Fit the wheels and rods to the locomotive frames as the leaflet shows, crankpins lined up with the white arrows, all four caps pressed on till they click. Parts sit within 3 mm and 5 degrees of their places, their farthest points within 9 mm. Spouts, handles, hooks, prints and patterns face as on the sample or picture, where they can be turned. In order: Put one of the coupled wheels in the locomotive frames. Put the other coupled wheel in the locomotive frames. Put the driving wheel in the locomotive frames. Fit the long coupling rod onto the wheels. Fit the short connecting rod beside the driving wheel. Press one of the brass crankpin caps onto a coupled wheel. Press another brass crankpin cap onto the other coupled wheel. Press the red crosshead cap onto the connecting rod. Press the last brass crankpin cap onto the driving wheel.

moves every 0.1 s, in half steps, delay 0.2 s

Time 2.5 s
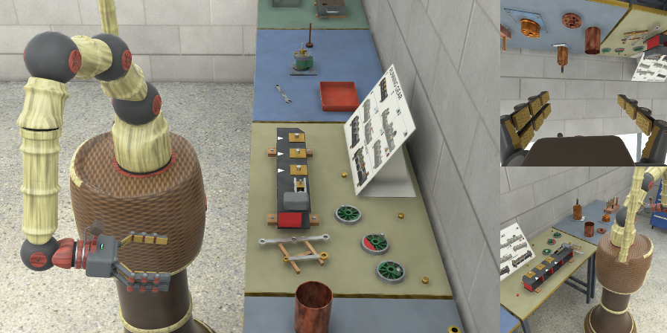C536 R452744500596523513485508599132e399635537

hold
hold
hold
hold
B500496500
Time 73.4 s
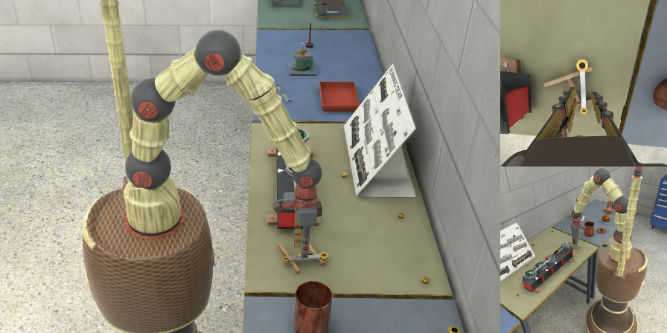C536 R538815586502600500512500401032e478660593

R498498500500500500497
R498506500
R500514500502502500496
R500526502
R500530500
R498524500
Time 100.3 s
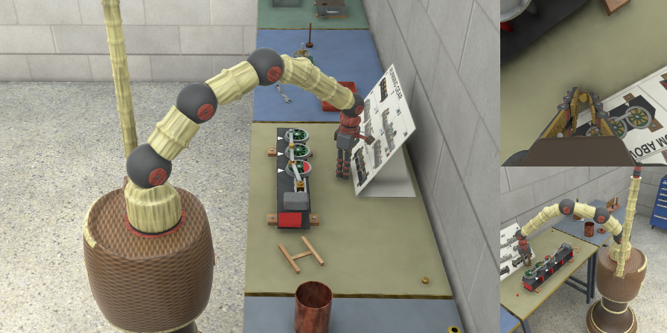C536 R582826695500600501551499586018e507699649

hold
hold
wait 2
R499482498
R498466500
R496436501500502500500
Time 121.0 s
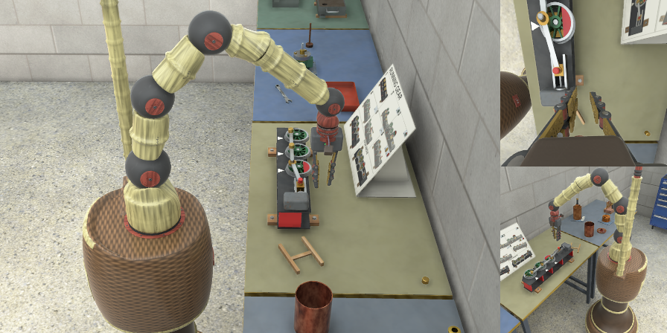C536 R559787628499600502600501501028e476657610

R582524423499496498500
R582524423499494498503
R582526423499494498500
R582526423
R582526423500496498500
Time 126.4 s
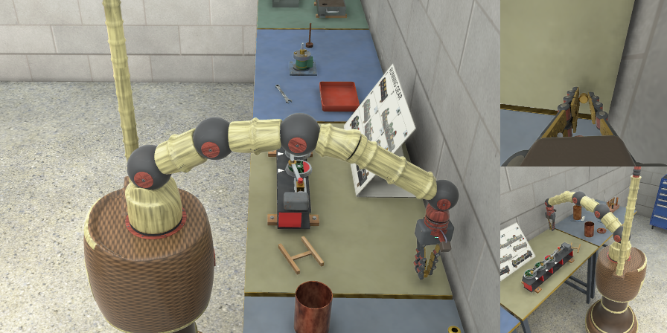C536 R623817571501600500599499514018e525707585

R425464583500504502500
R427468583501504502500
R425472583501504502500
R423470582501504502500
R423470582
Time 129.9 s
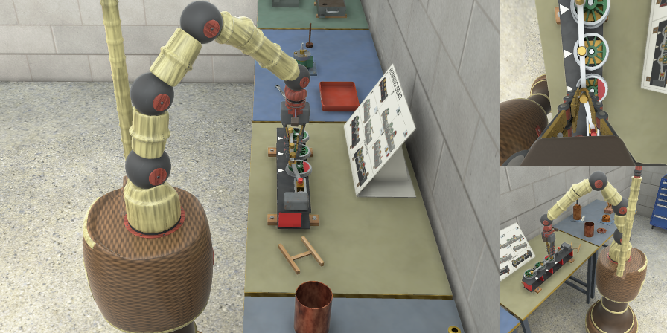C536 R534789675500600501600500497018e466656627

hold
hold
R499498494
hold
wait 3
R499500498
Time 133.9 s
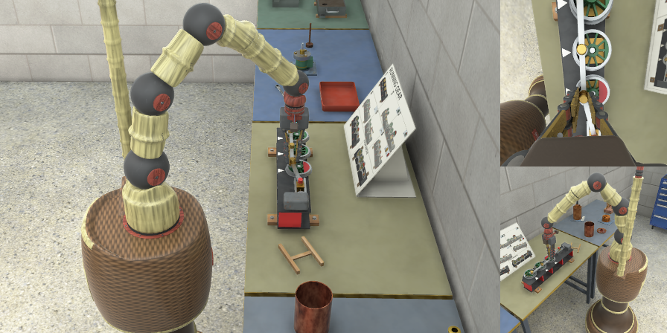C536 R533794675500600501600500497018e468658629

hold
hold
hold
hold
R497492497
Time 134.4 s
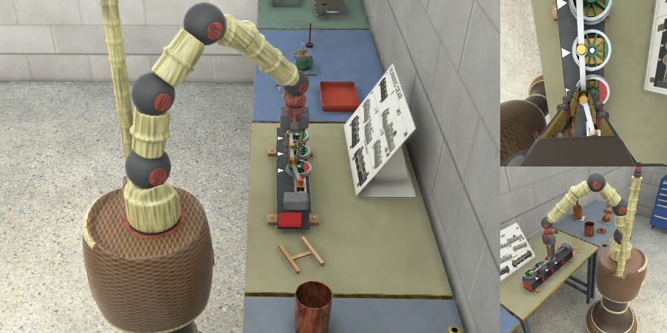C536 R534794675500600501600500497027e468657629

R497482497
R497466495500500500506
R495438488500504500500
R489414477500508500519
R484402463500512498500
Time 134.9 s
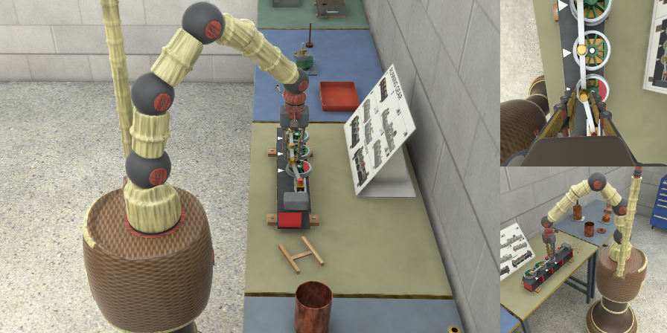C536 R533790675500600501600500497028e464655626

R479404452500516500526
R478412447500518502500
R477422449500518502517
R482438457500516502500
R486448466500512500503
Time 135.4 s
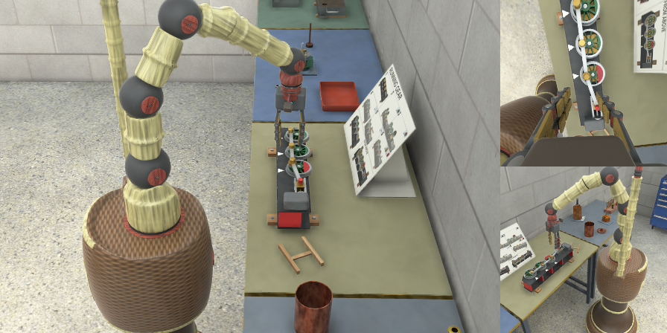C536 R528768665501600502599500485063e449647614

R489466477
R492480484498504500500
R496488491
R497492495500502502500
hold
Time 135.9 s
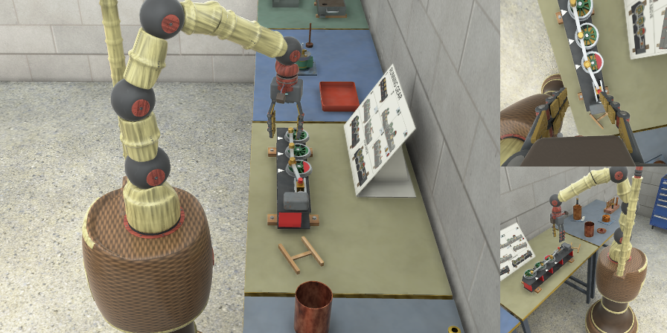C536 R525758658501600501597499477069e443644610

hold
hold
hold
hold
hold
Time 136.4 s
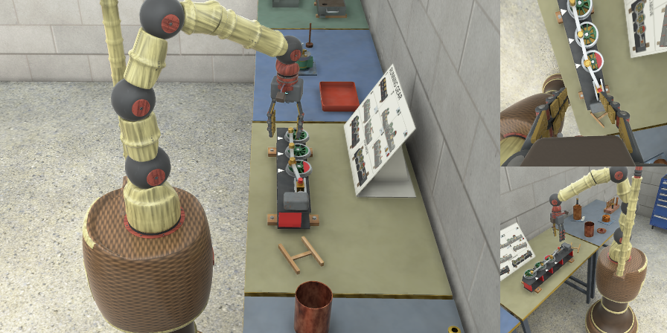C536 R525758658500600501597500477069e443644610

hold
hold
hold
hold
hold
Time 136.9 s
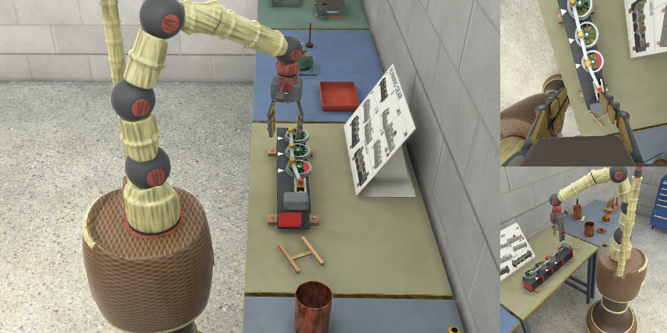C536 R525758658500600501597500477069e443644610

done
